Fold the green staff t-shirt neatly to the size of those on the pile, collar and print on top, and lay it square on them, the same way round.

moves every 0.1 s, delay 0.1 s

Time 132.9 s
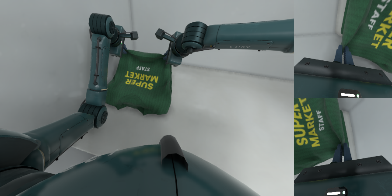C548 R522565375479565573520430568006e594515290 L473566389513571569480570432007e451585306 E510548

R505508515 L505508516
R505508516499500500500 L505509516
R505509516 L505509516499499500500
R505509515 L504508515
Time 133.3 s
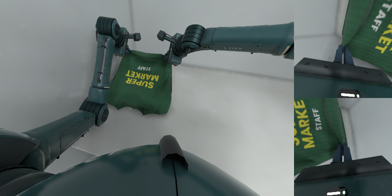C548 R524569381479566573520430569006e591519292 L475570395513571569480570432007e452583307 E510548

R505510515 L504509515
R504510515 L504510515
R504510514 L504509515
R504510514 L504509514
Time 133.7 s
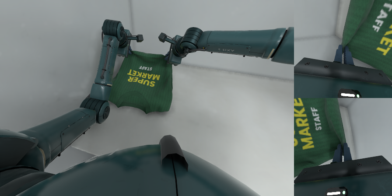C548 R526573388479566572520431569006e589522294 L477574402512572569480569431007e453581308 E510548

R505510514499500500500 L504510514499500500500
R504511514 L504511514
R504511513499500501500 L504511514499500501500
R504511513499500501500 L504511513499500501500
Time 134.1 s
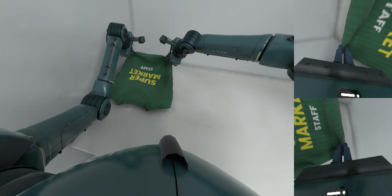C548 R528578394479566572520431570006e586526297 L479578408512572568480569430007e455578310 E510548

R504511513499500501500 L504511513499500500500
R504512513498500500500 L504512513499500500500
R504513513498500500500 L503513513498500500500
R503513512 L503512513
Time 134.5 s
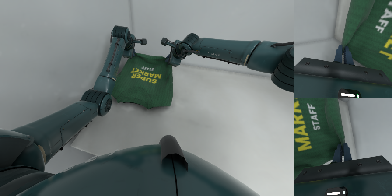C548 R530583400478568570521433571006e582532299 L481584414512574566479567429007e456574312 E510548

R504513512499500500500 L504513512499500500500
R504513512498500501500 L504513512499500501500
R503513512 L504513512498500501500
R503513512499500500500 L503513512
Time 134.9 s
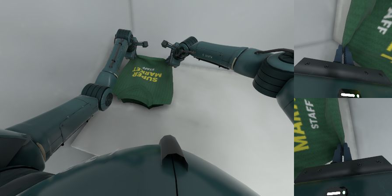C548 R531588405477570568521435573006e576538300 L482589419511576565479565427007e458569314 E510548

R503512511499500500500 L503512511499500500500
R502512509 L502511509499500500500
R502509507 L502508506499500500500
R501506504499500500500 L501506504
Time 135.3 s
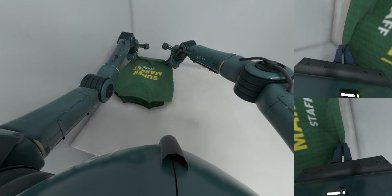C548 R533594409477571567521436574006e568544302 L484595424511577563478563426007e459562317 E510548

R501503502
L500501501
hold
hold
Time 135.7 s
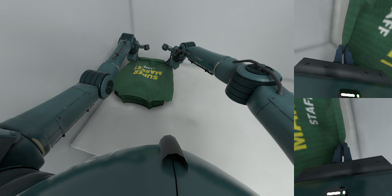C548 R533595410477571566522437575006e565545302 L484596425511577562478563426007e460559318 E510548

hold
hold
L500501502
hold
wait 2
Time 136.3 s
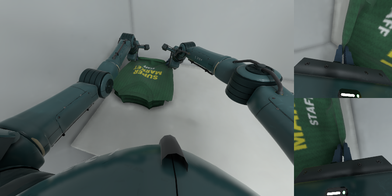C548 R533595410477571566521437575006e565545302 L484596425511577562478563426007e460558318 E510548

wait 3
L500500500
R500498499 L500498498
R499494496501501500500 L499494496
R498490493 L498490493501500500500
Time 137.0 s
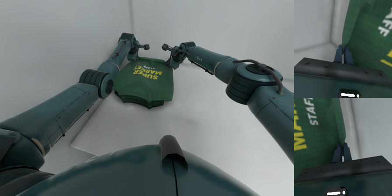C548 R533595410477571566521437575006e566545302 L484596425511577562478563426007e460559318 E510548

R497486490501500500500 L497486490
R497482487501499499500 L496483487501500499500
R496479485501500499500 L496480486502500499500
R496479485501500500500 L496480485
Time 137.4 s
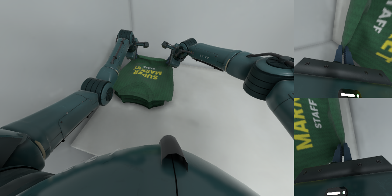C548 R532589406478570568521436573006e575539301 L483590421511576564479564426007e458567315 E510548

R496479485502500500500e516478495 L497480485501500500500
R497480485e514478494 L497479485501500500500
R496479485501500499500 L497479485502500500500
R496479485501500499500 L496480485e494506498
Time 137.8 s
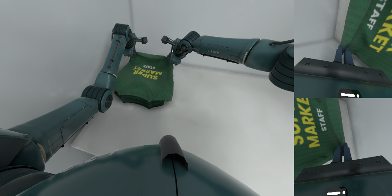C548 R530580400478568570521434572006e582529298 L481581414512575565479566428007e457572313 E510548

R496479485 L496480485501500499500
R496479485501499500500 L496479485501500499500
R496479485502499500500 L497480485501500500500
R496479485502500499500 L497479486501500500500
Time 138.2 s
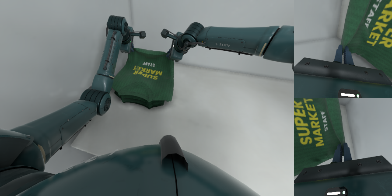C548 R529571393478567571521432571006e586522296 L480572408512573567480568430007e455575312 E510548

R496479485 L496479485502500499500
R496479486501500500500 L496479485
R496480486502500500500 L497480485501500500500
R496479485 L497479485501500500500
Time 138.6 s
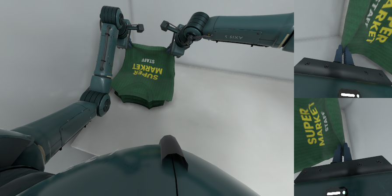C548 R527562387479566572520430569006e590516292 L478563401513571569480570431007e455575312 E510548

R497480485501500499500 L496480485501500500500
R496481487501500499500 L496481487501500499500
R497484489501500500500 L497484489501500499500
R498488492501500500500e502491495 L498488492501500500500
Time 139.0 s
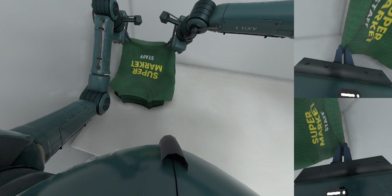C548 R525553381480564574520429567006e592511289 L476554395513570570480571433007e454574313 E510548

R499492494e500491496 L499492494
R499496497 L499496497
hold
hold
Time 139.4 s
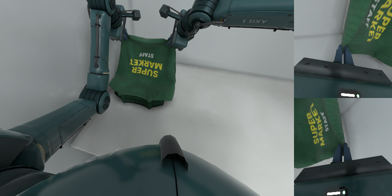C548 R525549378480563575520428567006e593507288 L476550392513569571480572433007e454573313 E510548

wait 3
L501499500
L501499499
hold
hold
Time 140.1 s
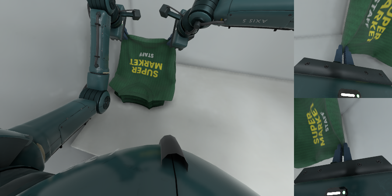C548 R525549378480563575520428567006e593507288 L476550392513570571480572433007e455573313 E510548

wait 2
R500496500e500497500 L500496500e497496500
R500489500e500490500 L500489500e497489500
R500481500e500482500 L499481500e499482500
R500476499e500478499 L500476500e501478501
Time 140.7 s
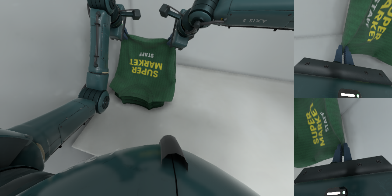C548 R525549378480564574520428567006e593509288 L476550392513570571480572433007e454574313 E510548

R500474500e500478499 L500474500e501476502
R500477500e500479500 L500477500e500479501
R500479500e500479500 L500479500e500480500
R500480500e500480500 L500480500e500481499
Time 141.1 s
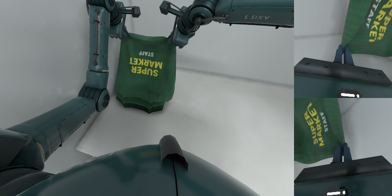C548 R525548378480564574520428567006e593508287 L476548392513569571480572433007e454573314 E510548

R500480500e500480500 L500480500e500481499
R500481500e500480500 L500481499e500481499
R500480500e500479500 L500480500e500480499
R500480500e500479500 L500479500e500480500
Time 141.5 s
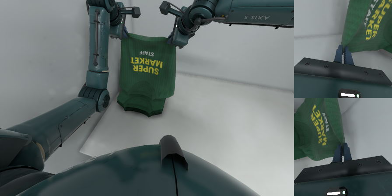C548 R525548378480563575520428567006e593508287 L476549392513570571480572433007e454573314 E510548

R500482500e500481500 L500482500e499482499
R500488500e501485501 L500488500e499487497
Re501492501 L500495500e499494498
R500499500
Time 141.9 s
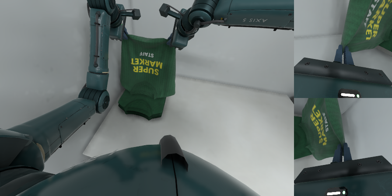C548 R525550378480564574520428567006e593508288 L476550392513570571480572433007e454574313 E510548

R500499500 L500499500
R500496500 L500496500
R500495499e500496500 L500496500e500497500
R500495499e500495500 L500496500e500496499
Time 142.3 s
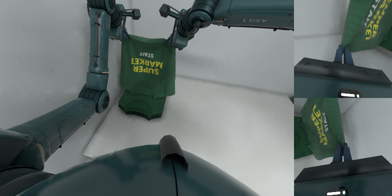C548 R525549378480564574520428567006e593508288 L476550392513570571480572433007e454573313 E510548

R500496500e500495500 L500495500e500496499
R500496500e500496500 L500495500e500496500
R500495500e500495500 L500495500e500496500
R500494500e500495500 L500495499e500496500
